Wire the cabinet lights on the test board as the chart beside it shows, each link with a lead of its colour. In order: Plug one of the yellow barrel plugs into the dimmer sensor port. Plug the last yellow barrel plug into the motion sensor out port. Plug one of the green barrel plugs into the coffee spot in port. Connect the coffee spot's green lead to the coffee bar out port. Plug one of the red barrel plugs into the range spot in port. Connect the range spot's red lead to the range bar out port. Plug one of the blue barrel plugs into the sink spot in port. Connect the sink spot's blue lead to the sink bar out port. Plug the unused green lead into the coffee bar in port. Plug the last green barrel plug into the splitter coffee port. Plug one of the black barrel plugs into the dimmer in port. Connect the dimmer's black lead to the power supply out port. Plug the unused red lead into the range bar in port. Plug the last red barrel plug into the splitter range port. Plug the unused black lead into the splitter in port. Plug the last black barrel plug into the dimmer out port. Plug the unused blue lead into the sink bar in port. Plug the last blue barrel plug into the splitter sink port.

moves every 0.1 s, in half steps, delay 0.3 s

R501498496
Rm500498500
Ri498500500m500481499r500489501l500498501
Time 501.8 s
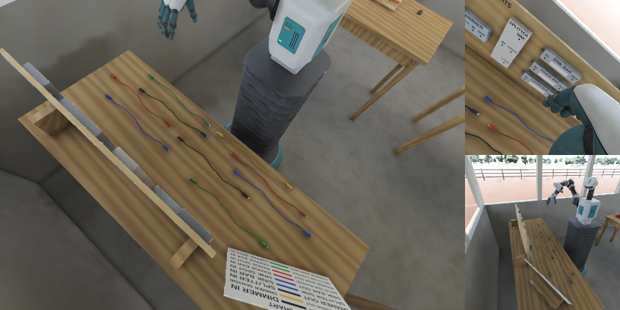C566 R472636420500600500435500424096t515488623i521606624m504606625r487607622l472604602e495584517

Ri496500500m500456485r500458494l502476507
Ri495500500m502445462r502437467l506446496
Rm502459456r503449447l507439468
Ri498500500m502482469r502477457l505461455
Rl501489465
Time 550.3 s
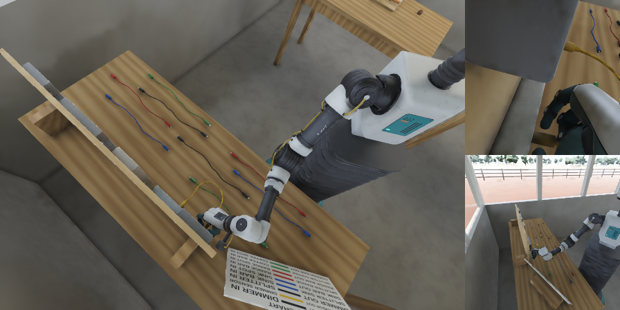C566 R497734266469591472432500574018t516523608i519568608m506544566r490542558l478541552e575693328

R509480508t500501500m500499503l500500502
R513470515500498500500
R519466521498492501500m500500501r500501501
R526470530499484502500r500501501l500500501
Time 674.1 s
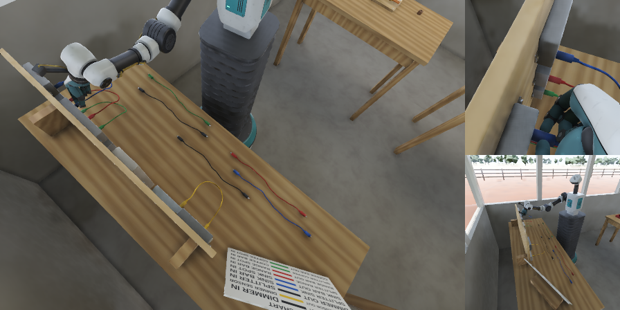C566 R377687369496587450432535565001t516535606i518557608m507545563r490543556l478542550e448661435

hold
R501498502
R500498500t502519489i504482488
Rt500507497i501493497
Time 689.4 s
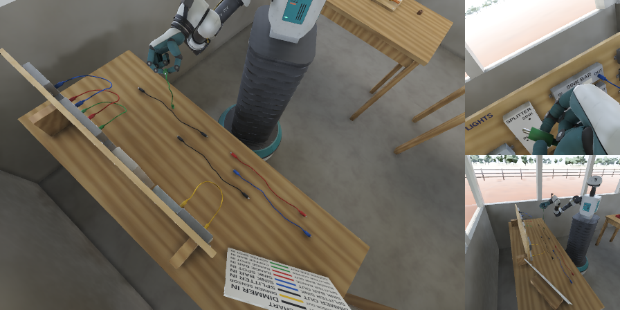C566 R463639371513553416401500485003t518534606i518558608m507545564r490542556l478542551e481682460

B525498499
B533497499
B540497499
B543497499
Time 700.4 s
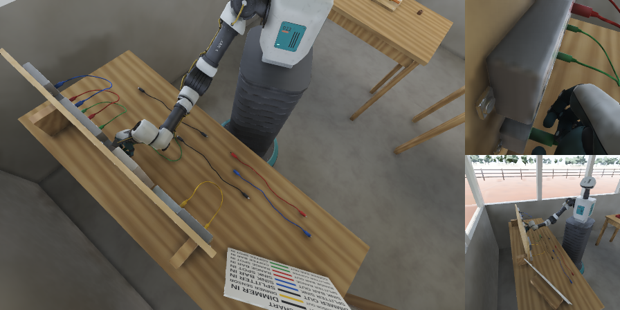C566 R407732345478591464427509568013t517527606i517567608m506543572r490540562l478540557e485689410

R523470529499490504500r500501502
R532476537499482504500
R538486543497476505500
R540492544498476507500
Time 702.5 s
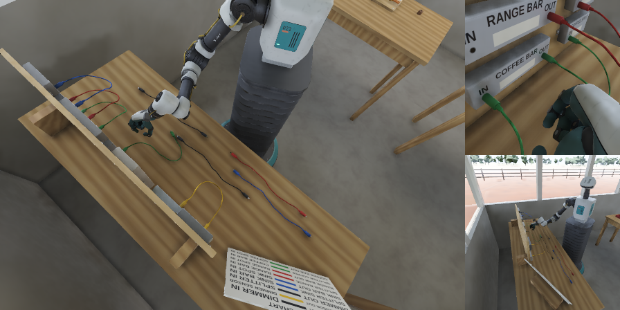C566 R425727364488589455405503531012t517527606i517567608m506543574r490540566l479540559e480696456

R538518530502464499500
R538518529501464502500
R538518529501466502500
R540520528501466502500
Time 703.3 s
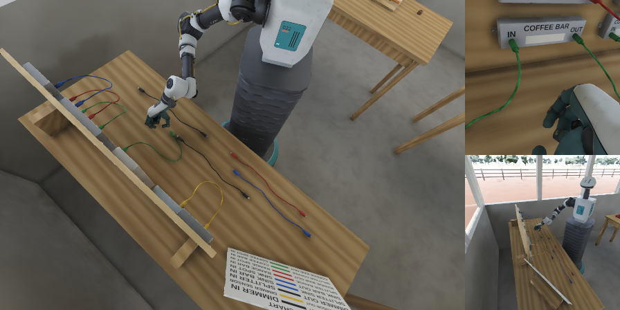C566 R442736377509589456402501480012t517527606i517567608m506543574r490540566l479540559e471678484

R520510513502480499500
R514504506500488500500
R509502502
hold
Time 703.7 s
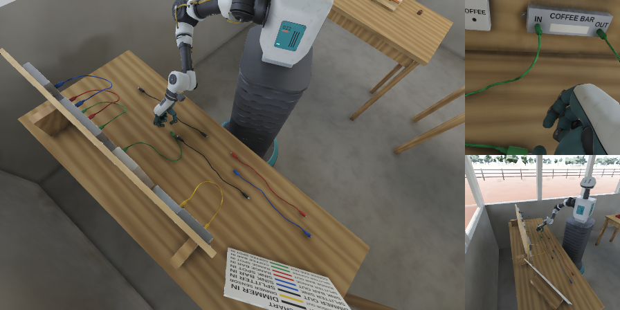C566 R449740383519590460409500458012t517527606i517567608m506543574r490540566l479540559e467669488

R501498498
hold
hold
R502504493501498502500
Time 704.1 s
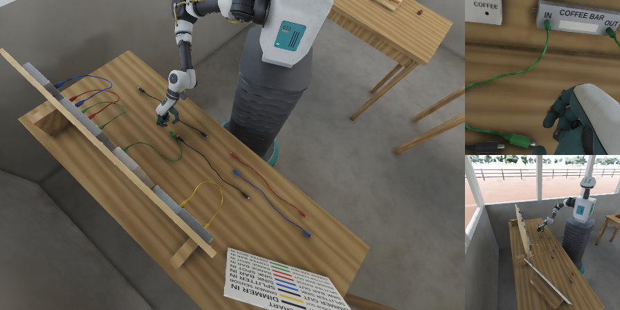C566 R450741384520590461411500455012t517527606i517567608m506543574r490540566l479540559e467668489

R504510486501494502500
R505520476500490500500
R507530469500488500500
R508536471500488500500
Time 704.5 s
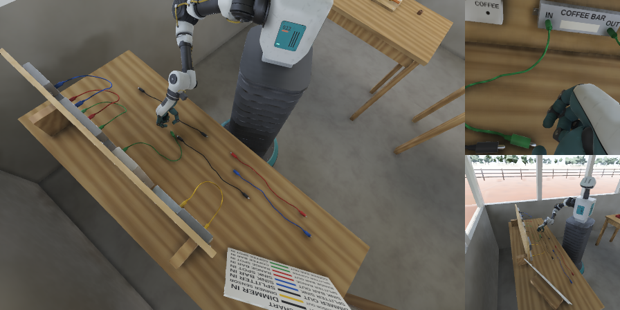C566 R450742383520590461411500453012t517527606i517567608m506543574r490540566l479540559e470672489

R508534479501490502500
R505530488
R503526495
R502518499
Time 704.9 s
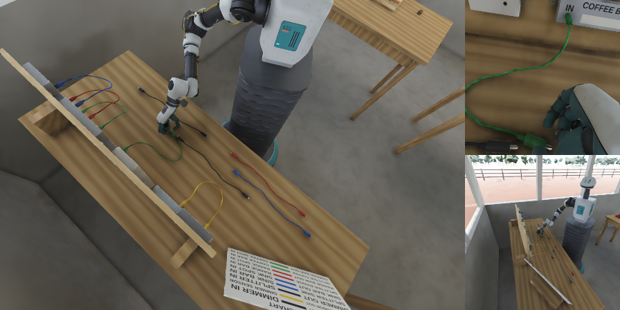C566 R452750377523590463416500446012t517527606i517567608m506543574r490540566l479540559e479685485

R501508498
hold
hold
hold
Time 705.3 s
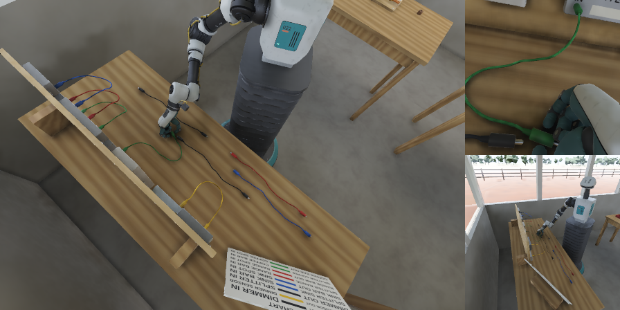C566 R452753377523590463416499446012t517528606i517567608m506543574r490540566l479540559e483689483

Rt500504501i501495501
hold
hold
Rt499503500i500495500
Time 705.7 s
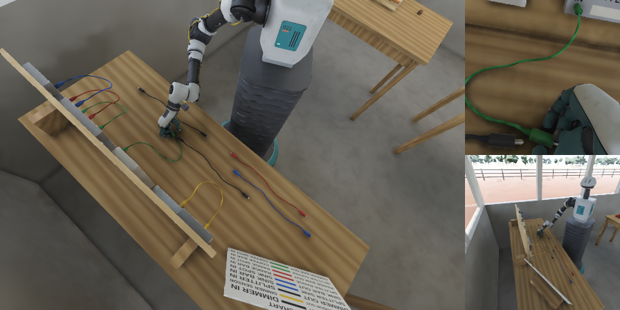C566 R452753377523590463416499446011t518528606i518566608m506543574r490540566l479540559e483689483

Ri500495500
Rt499499500i500495500
Rt499497500i500495500
Rt500501500i500498499
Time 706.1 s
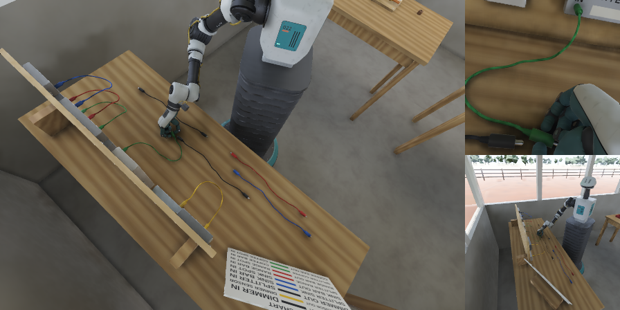C566 R452753377523590463416499446004t518532606i518559608m506543574r490540566l479540559e483689483

Rt500506498i501496497m500500498r500500497l500500499
Rt501510497i502494496m500500497l500500497
R502502501t500509496i501493496m500500497r500500497
Rt500509496i501491496m500500497r500500497l501500498
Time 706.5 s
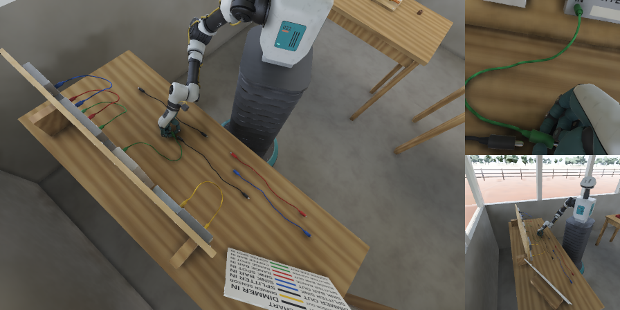C566 R452754377523590463416499446003t518532606i519557607m506543574r490540566l479540559e483689483

Rt500508497m500500497r500500497l501501498
Rm500500497r500500497l501501498
Rm500500497r500500497l500500498
R502500499m500500497l500500498
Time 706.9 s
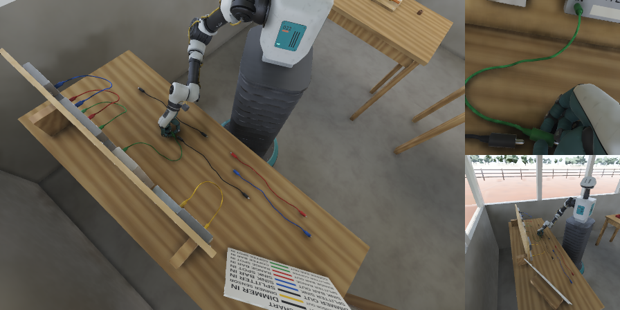C566 R452754377523590463416499446001t518534605i519557607m506544570r490540562l479540556e483689483

R501494498502502499500m500500497r500501497l500500498
R505486490502506499500
R510476478500510500500t500507497i501492496m500501497l500501498
R518472463500516500500t500504498i501495497r499501498
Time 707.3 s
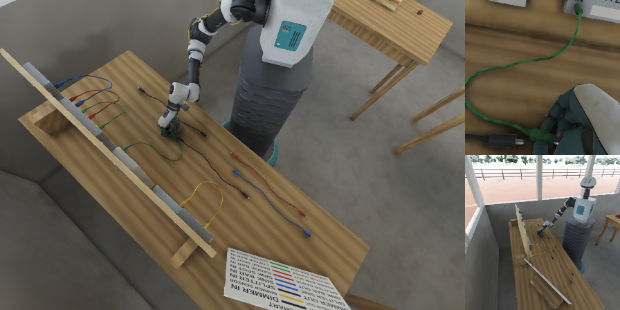C566 R452753377523590463416500446001t518534606i518557608m506544566r491540559l479540553e483689483

R525472445500522500500t500503499i501496498r499501499
R530480426500528500500r499502499
R536488416500532500500r500501500
R538494416500534500500m500500501
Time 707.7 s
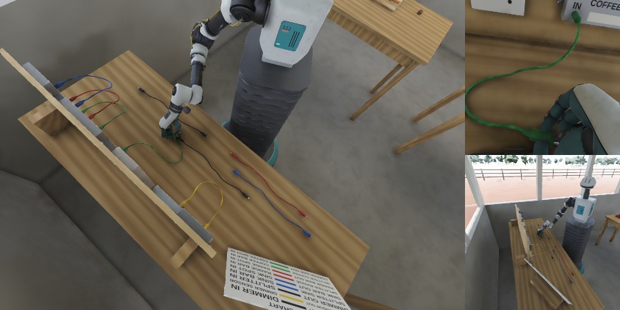C566 R455749369519590461410500456002t518534606i518558608m506545563r490542556l478541551e490696477

R534496425500536500500
R529498435500536500500
R524500447501536502500
R523500451501536502500
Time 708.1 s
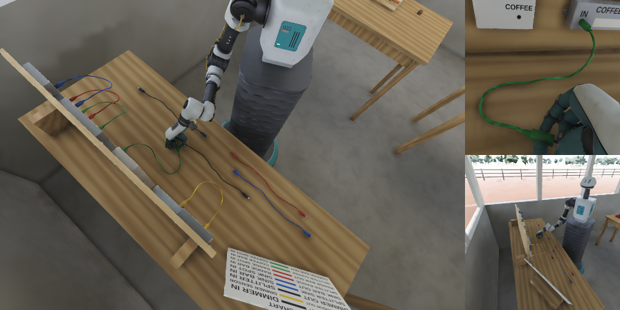C566 R462747352509590457402500480002t518534607i519558608m506545563r490543556l478541551e510709453

R522500454500536500500
R522500456500536500500
R522502462500536500500
R523502470500536500500
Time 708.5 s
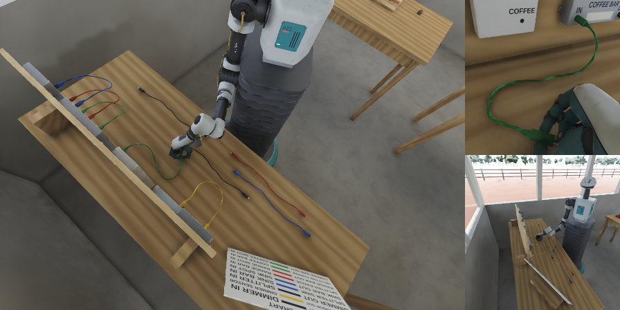C566 R466748341497590457400500507002t518534607i519558608m506545564r490543556l478541551e522710435

R523500479500536500500
R524500482500536500500
R524502482500536500500
R524502482500536500500
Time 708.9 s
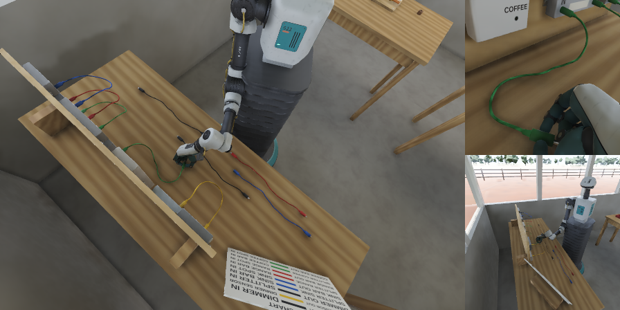C566 R470748334485590459406500534002t518534607i519558608m506545564r490543556l478541551e528706421

R522502483500536500500
R522502483500536500500
R522502483500534500500
R523502485500532500500
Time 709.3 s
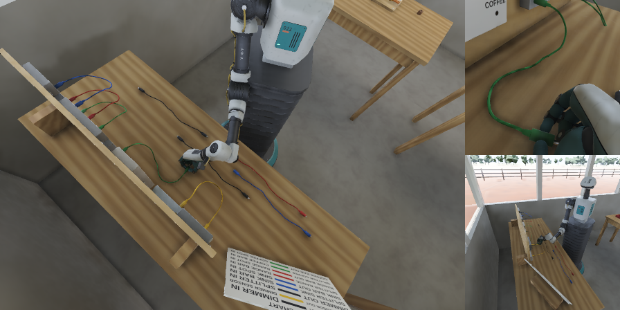C566 R475750330475590465419500558002t518534607i519558608m506545564r490543556l478541551e531701409

R521504487501530498500
R518506491499526498500
R515508494500522500500t501504498
R512506499500516500500
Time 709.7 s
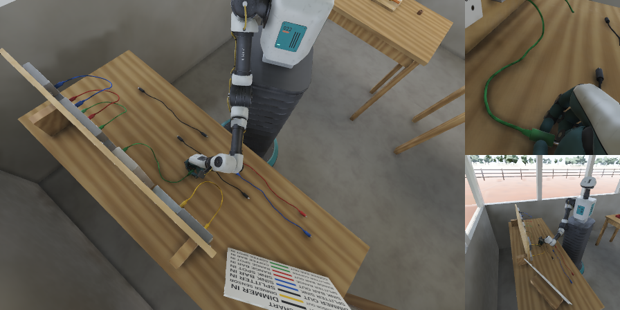C566 R479751327467590472435500576002t518534607i519558608m506545564r490543556l478541551e531693396

R508500500500510500500
R507500502
R504498501500502500500
hold
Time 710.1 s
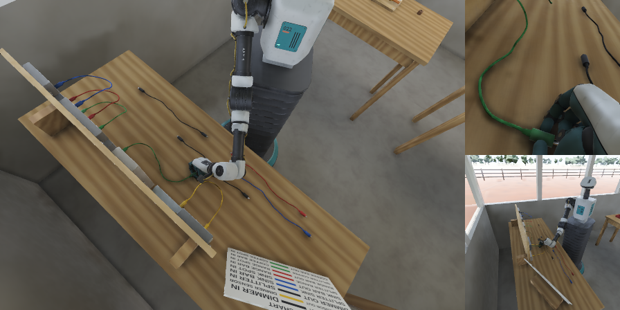C566 R481753326463590477446500584002t518533606i519558608m506545564r490543556l478541551e530687389

hold
hold
Rt500502499i500498499
Rt500500501i500499500
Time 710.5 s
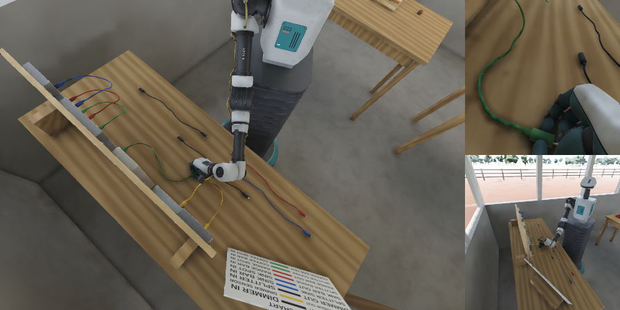C566 R481753326463590477446500584002t518533606i519558608m506545564r490543556l478541551e530686389

Rt500498500i500502500
Rt500496500i500504500
Rt500492500i499509499m500499503r500499502l500499501
Rt499494500m500499506r500499504l501497503
Rt499498500i499504500m500500506l500498505
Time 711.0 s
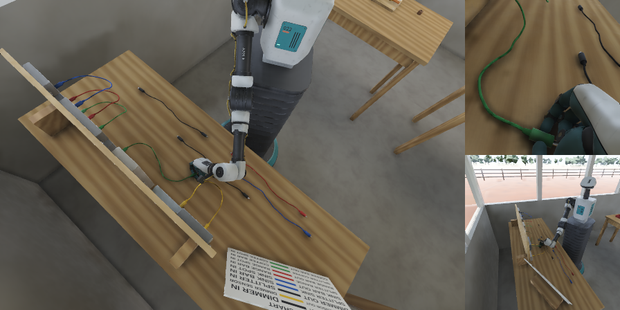C566 R481753326463590477446500584006t518531607i518560608m506545564r490543556l478541551e530686389

Rm500500506r500499506
Rm500500505r500499505l500500502
Rr500499505l501500502
Rt500501500r500500502
